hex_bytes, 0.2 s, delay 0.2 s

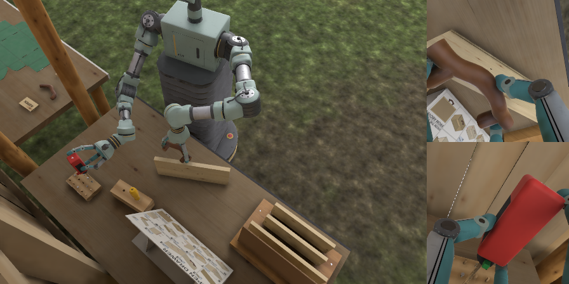R -536 1170 580, -69 0 -73, -73 0 69, 82, tips 0 -10 144, 64 43 148, -49 36 151. L -125 1183 691, 0 100 0, 56 0 83, 85, tips 0 3 143, 60 -40 147, -65 -41 147. Base. Camera 2141, 2 86 52, 100 -2 0

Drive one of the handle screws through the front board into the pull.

7CA80581380080080086480080080080080080080080080080080080080080080080C800800800800800800800800800800800800
